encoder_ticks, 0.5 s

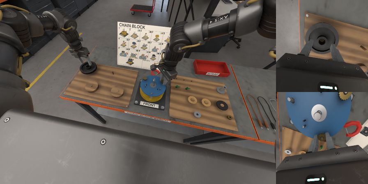R joints 111 3 -127 98 -52 16 -123, 515 -70 101, 0 0 -100, 81 58 0, 24. L joints 100 41 -128 59 -67 22 -72, 599 507 74, -1 0 -100, -3 -100 0, 58. Torso joints 796. Base. Camera 117 13 588, 51 10 -86, 19 -98 0
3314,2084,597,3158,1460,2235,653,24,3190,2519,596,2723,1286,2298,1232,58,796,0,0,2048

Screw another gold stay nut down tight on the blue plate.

3256,2120,700,3145,1346,2197,1282,14,3191,2521,596,2726,1286,2297,1233,58,796,0,0,2048
